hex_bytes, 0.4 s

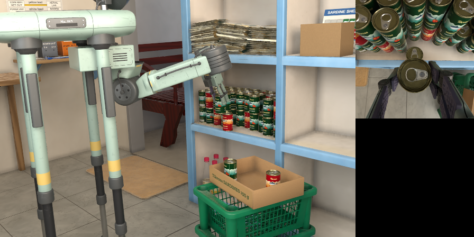R 191 346 1855, 32 91 28, 67 0 -74, 52. Base. Camera 984, -1 23 97, 100 5 0

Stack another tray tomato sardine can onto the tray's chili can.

9957FA901800800800A50800800800
